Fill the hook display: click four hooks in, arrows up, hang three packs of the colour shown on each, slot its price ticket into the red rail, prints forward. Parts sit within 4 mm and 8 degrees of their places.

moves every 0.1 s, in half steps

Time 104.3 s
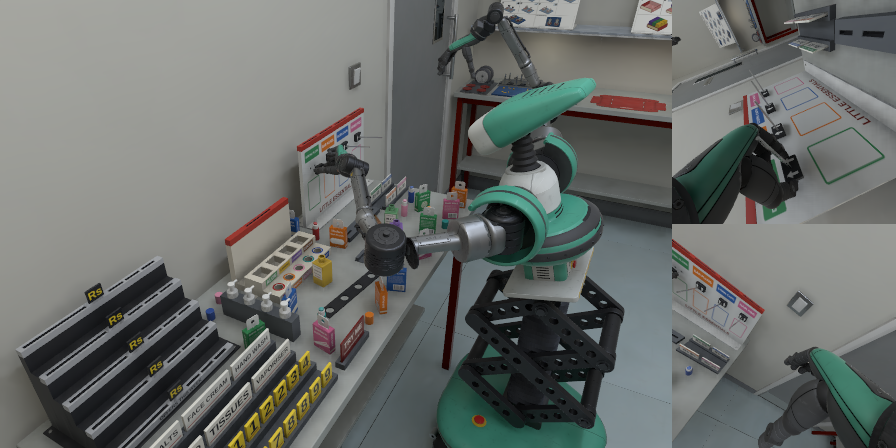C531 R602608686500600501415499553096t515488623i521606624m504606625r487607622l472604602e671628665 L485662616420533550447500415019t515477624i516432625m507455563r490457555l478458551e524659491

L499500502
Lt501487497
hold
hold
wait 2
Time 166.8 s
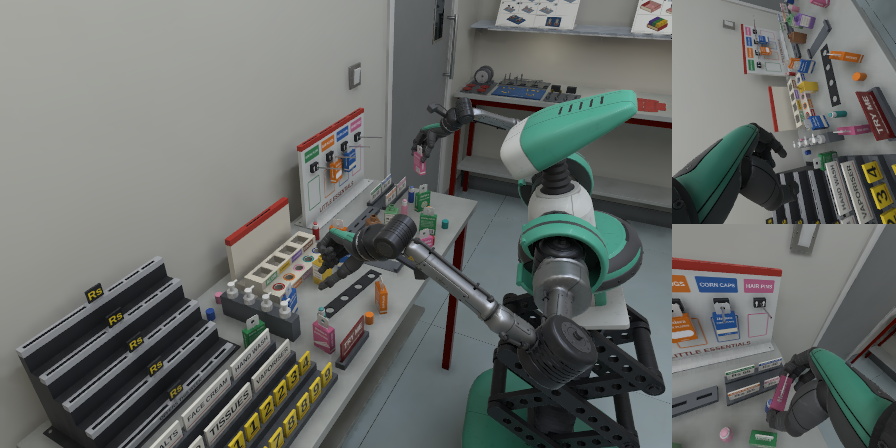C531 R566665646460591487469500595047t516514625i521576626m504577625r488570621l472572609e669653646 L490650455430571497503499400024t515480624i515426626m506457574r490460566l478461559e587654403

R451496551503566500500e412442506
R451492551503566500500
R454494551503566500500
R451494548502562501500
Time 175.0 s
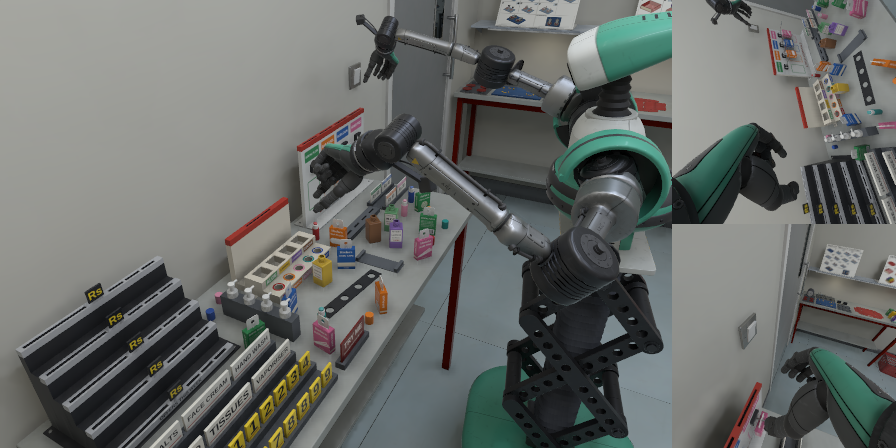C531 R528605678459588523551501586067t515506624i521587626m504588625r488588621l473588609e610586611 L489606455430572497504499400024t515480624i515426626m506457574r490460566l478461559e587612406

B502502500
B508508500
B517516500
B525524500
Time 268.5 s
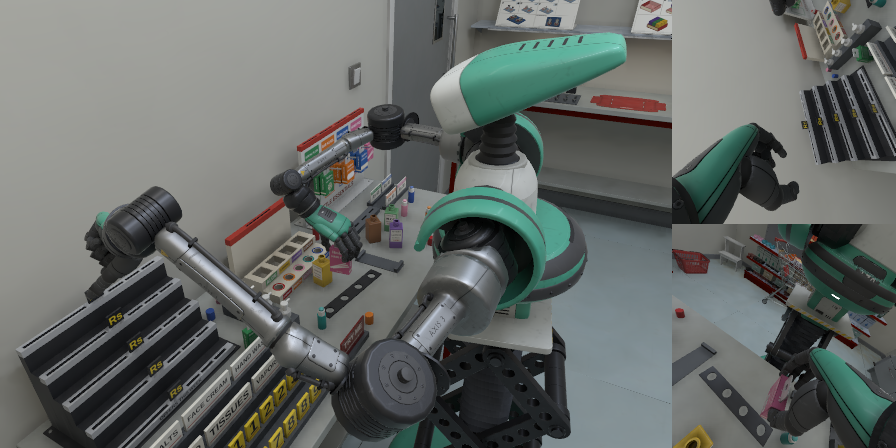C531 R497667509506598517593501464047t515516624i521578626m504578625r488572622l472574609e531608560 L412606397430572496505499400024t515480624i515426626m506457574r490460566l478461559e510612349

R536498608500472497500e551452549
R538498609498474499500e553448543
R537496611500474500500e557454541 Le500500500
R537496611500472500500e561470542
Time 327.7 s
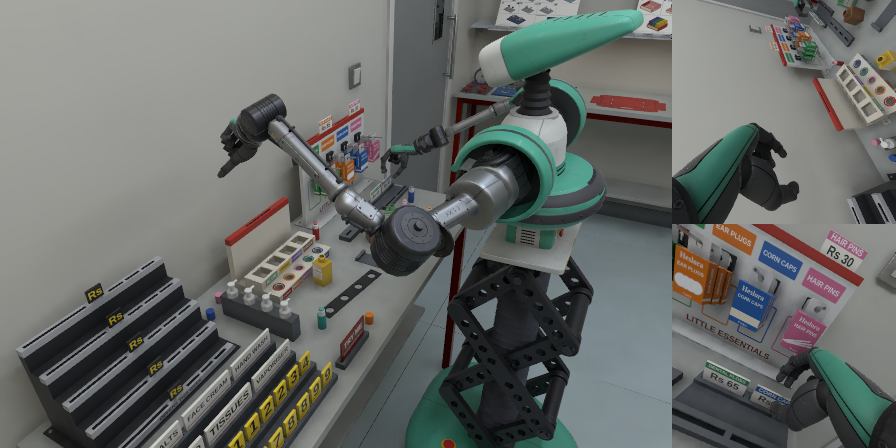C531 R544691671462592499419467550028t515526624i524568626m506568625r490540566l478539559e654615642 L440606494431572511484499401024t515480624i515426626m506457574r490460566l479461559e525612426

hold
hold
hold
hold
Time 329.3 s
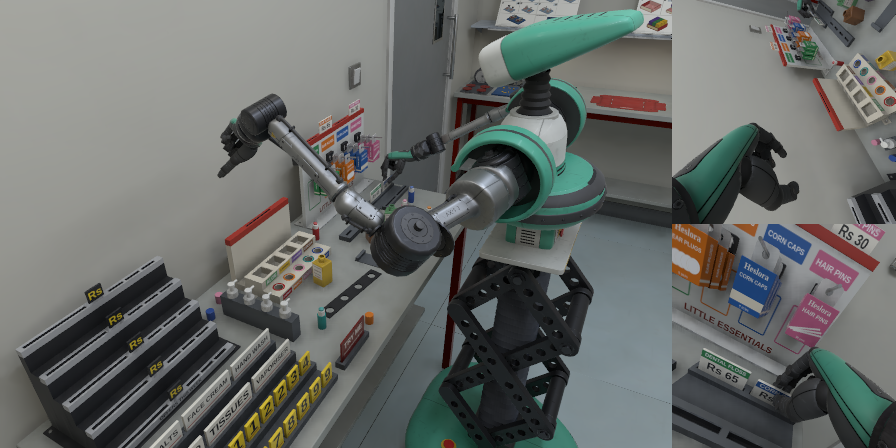C531 R542698673462593500419467548002t515536625i524552626m506553626r490540566l478539559e651621642 L440606494431572511484499401024t515480624i515426626m506457574r490460566l479461559e525612426

Rt501511496i498494497m500497497r500500497l501500497
Rt501513496i498494497m500496498
Rm500496498r500500497
Ri498493497r500500497l500500498
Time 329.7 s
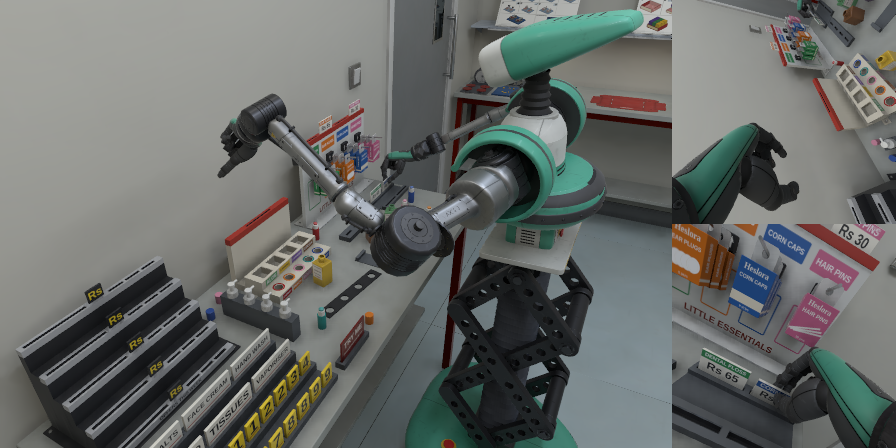C531 R542699674462593500419467548000t515537624i524552625m506552624r490540563l479539557e651621642 L440606494431572511484499401024t515480624i515426626m506457574r490460566l479461559e525612426

Rl501500498
R500496500r500500497l501501498
R500492500r500500497l500501498
R501484498
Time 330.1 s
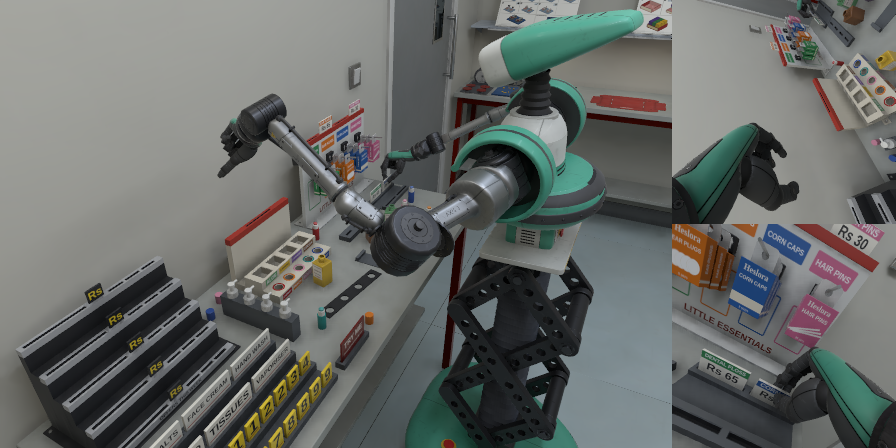C531 R542698673462593500419467548000t515537624i524552625m506552624r490540560l479540554e651621642 L440606494431572511484499401024t515480624i515426626m506457574r490460566l479461559e525612426

R505476496r500501497l500500498e514490498
R517464491e529486495
R530456480t502511496l500501498e542478491
R539442469e556472485
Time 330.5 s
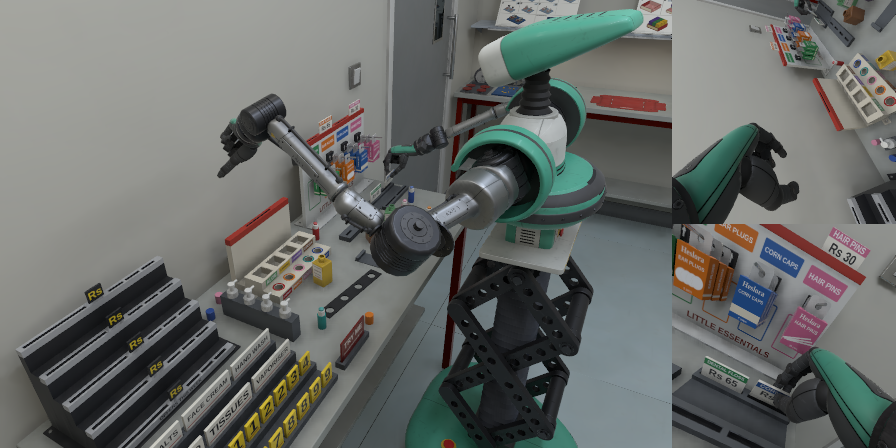C531 R545691672462593500419467548000t515537624i524551625m506552624r490541557l479541552e656617641 L440606494431572511484499401024t515480624i515426626m506457574r490460566l479461559e525612426

R537434461i499494498r499501499
R521426456502500497500
R497418455504500495500
R474412455504500495500r500502499
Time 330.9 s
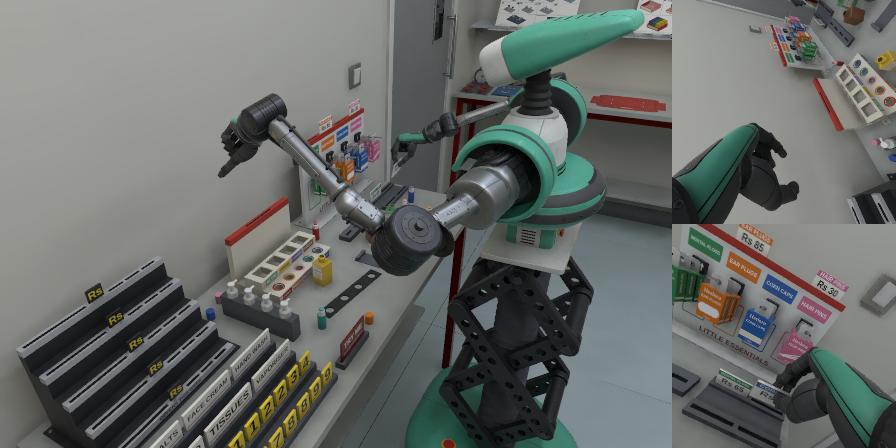C531 R550676663463593502419467548000t515537624i524551625m506552624r490542556l478541551e667612638 L440606494431572511484499401024t515480624i515426626m506457574r490460566l479461559e526612426

R459410459505502496500
R453408459505502496500
R453408459506502495500
R456408459506502495500
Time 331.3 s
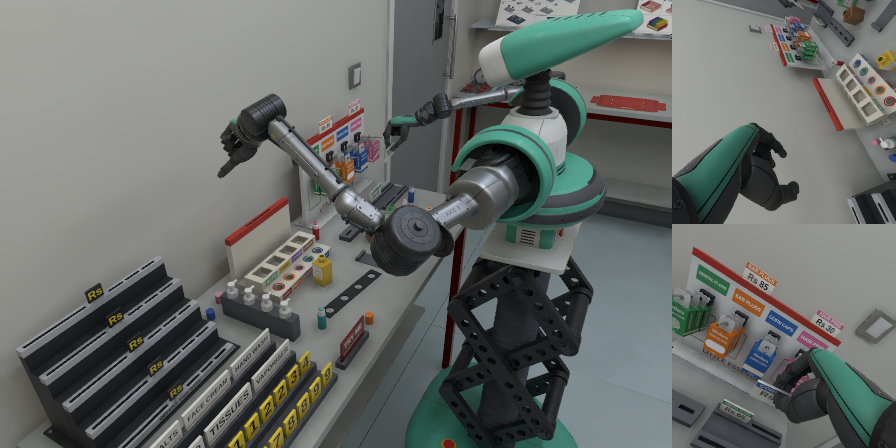C531 R541657655466594506418467548000t515537624i524551625m506552624r490543555l478541551e663611639 L440606494431572511484499401024t515480624i515426626m506457574r490460566l479461559e525612426

R455408461506502495500
R451410468505502496500e445482519
R447412480505502496500e437480517
R440418500
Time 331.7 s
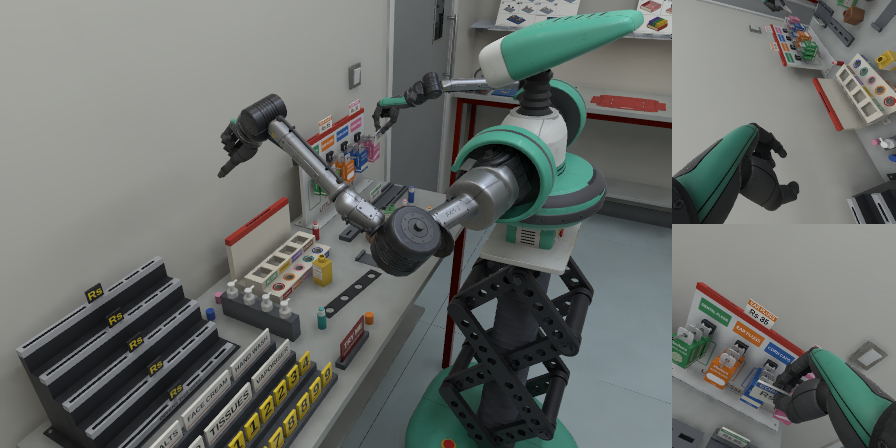C531 R532638648469594511418468548000t515537624i524551625m506552624r490543555l478541551e652608643 L440606494431572510484499401024t515480624i515426626m506457574r490460566l479461559e525612426

R434428518
R429432534
R430440542
R432456544502500501500
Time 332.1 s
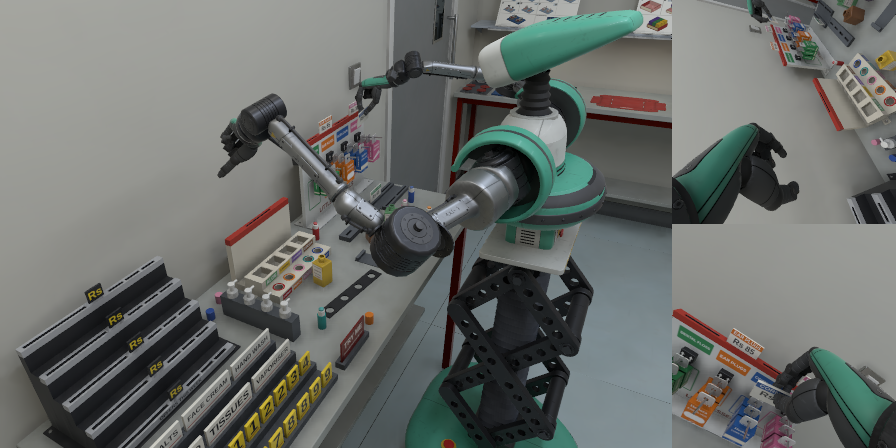C531 R519625652470595511418468548000t515537624i524551625m506552624r490543555l478541551e636605644 L440606494431572510484499401024t515480624i515426626m506457574r490460566l479461559e525612426

R436474542
R446494534
R458508529
R473516519
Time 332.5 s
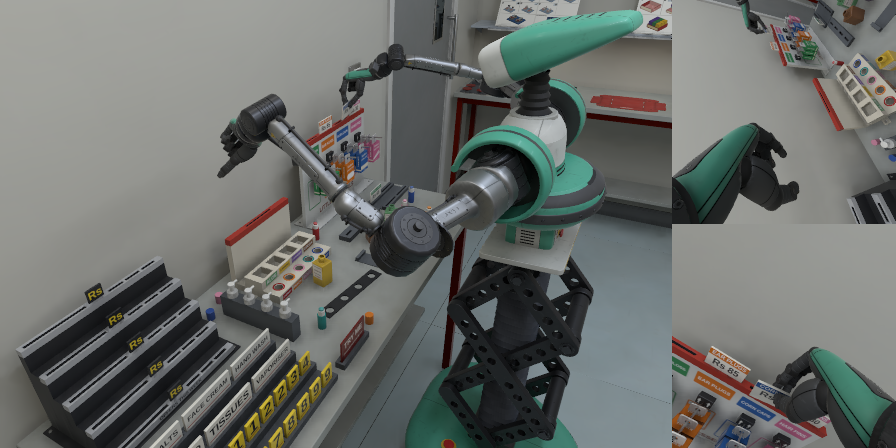C531 R506622660470595511418468548000t515537624i524551625m506552624r490543555l478541551e624604643 L440606494431572511484499401024t515480624i515426626m506457574r490460566l479461559e525612426

R485510514
R494506505
hold
hold
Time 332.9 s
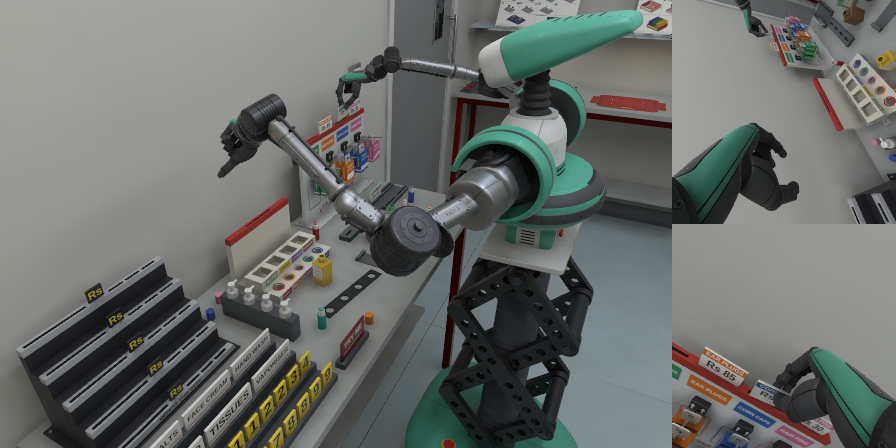C531 R504623662469595511418468548000t515537624i524551625m506552624r490543555l478541551e622604643 L440606494431572511484499401024t515480624i515426626m506457574r490460566l479461559e525612426

hold
Rt503512497m499495498
hold
hold
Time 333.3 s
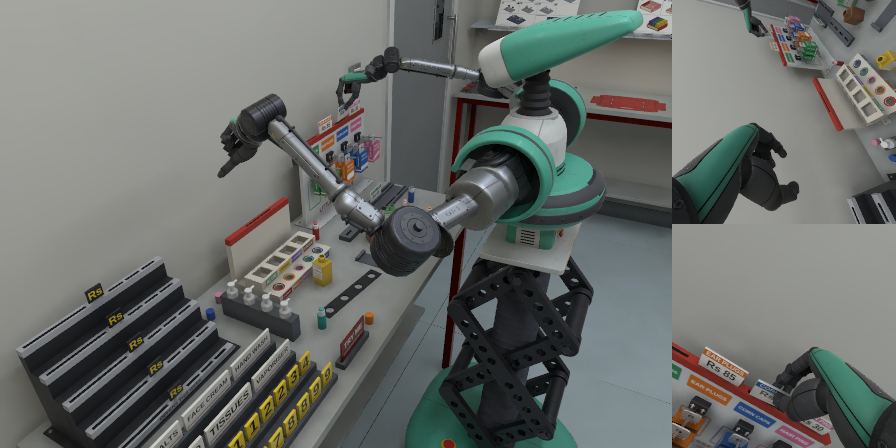C531 R504623662469594511418468548000t516537624i524551625m506552624r490543555l478541551e622604643 L440606494431572511484499401024t515480624i515426626m506457574r490460566l479461559e525612426

hold
hold
R499500502500502500500
R498500503502502501500
R496502505503504502500
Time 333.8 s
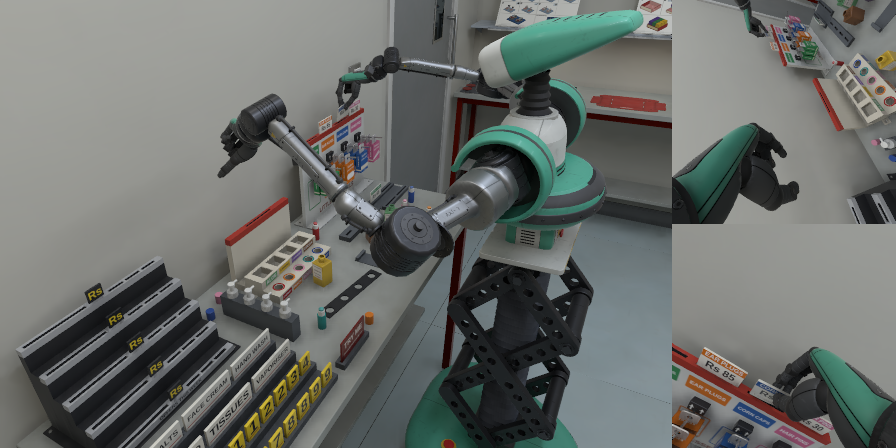C531 R503623662469594512419467549000t516537624i524551626m506552625r490543555l478541551e622605643 L440606494431572511484499401024t515480624i515426626m506457574r490460566l479461559e525612426

R494504505503506502500
R494504505
R495504504502504501500
R496506502
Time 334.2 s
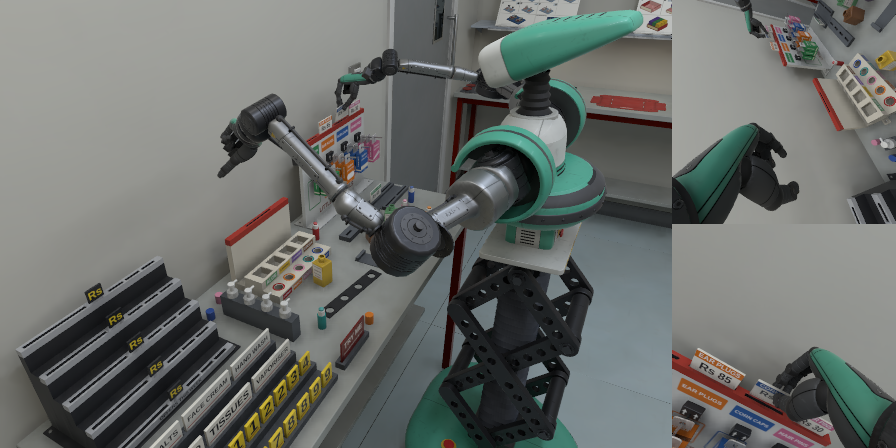C531 R502624664468594514421466551000t516537624i524551626m506552625r490543555l478541551e621605643 L440606494431572511484499401024t515480624i515426626m506457574r490460566l479461559e525612426

R497506500
R499506502
R502508501
R503506500
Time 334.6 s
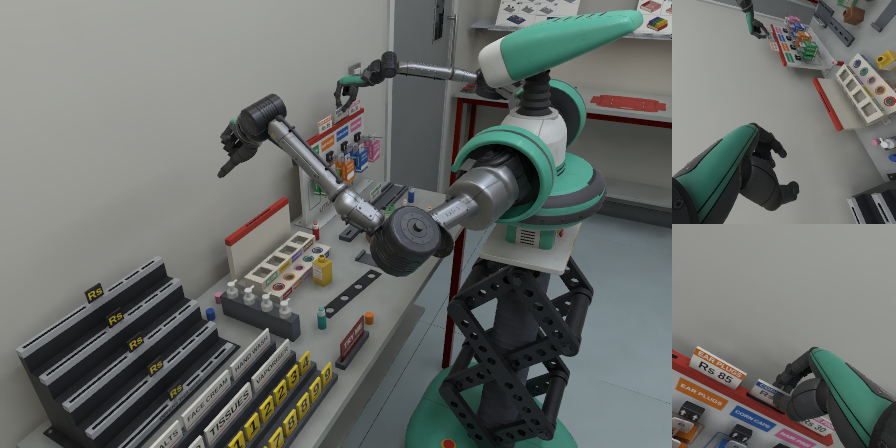C531 R502626664468594515421465551000t516537624i524551626m506552625r490543555l478541551e621605643 L440606494431572511484499401024t515480624i515426626m506457574r490460566l479461559e525612426

R504504498
R501502498500500497500
R500502500496500492500
R493502502492500487500
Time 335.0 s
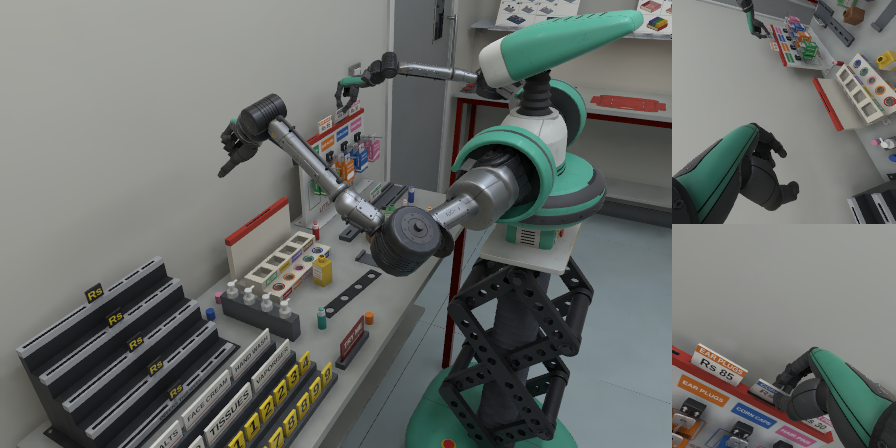C531 R502626664470594514421468551000t516537624i524551626m506552625r490543555l478541551e620605643 L440606494431572511484499401024t515480624i515426626m506457574r490460566l479461559e525612426

R488502506491500483500
R485502506491500483500
R486502505492500484500
R488504499494500488500
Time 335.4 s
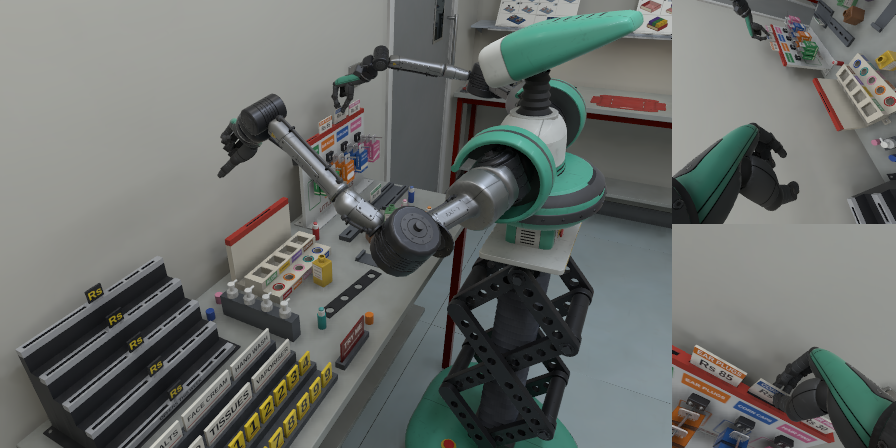C531 R500627665482598508418481553000t516537624i524551625m506552625r490543555l478541551e612603640 L440606494431572511484499401024t515480624i515426626m506457574r490460566l479461559e525612427

R491504496493500492500
R494508498491500498500
R497512500489500504500
R499518504488500506500
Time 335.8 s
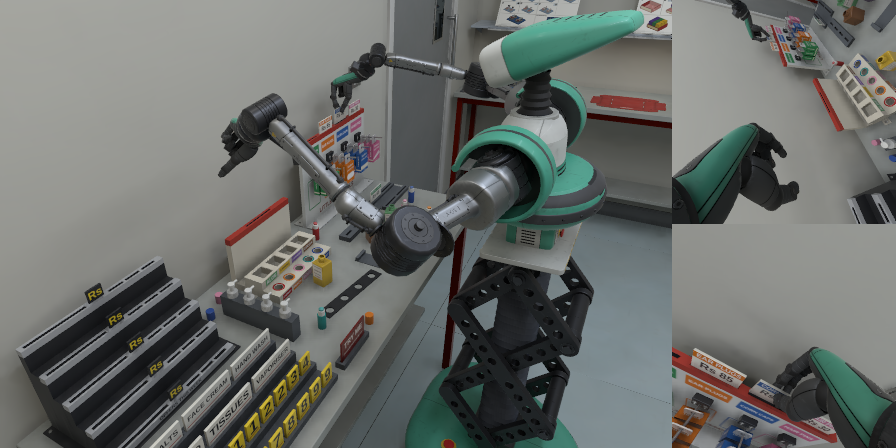C531 R500627665483599502417485554000t515537624i524551625m506552625r490543555l478541551e610603639 L440606494431571511484499401024t515480624i515426626m506457574r490460566l479461559e525612427

R502518504487500508500
R502520507488500506500
R502520507492500504500
hold
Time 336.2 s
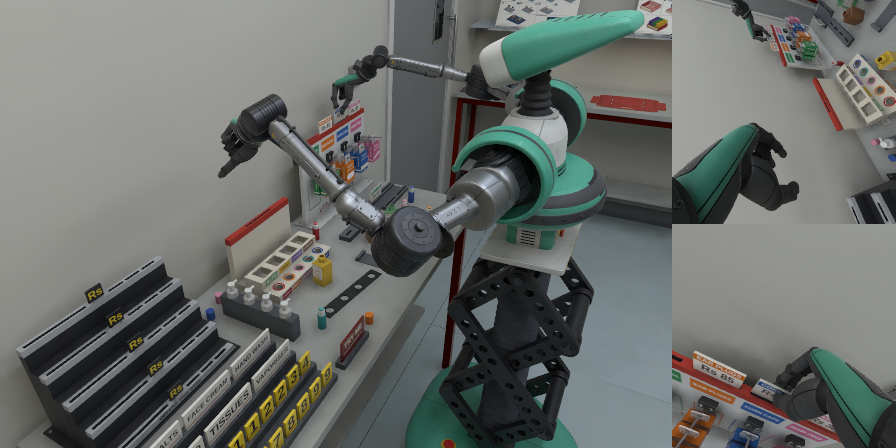C531 R500629665479598494418486555000t516537624i524551625m506552624r490543555l478541551e612605640 L440606494431571511484499401024t515480624i515426626m506457574r490460566l479461559e525612426

hold
hold
R500500503
R500488500t501512496
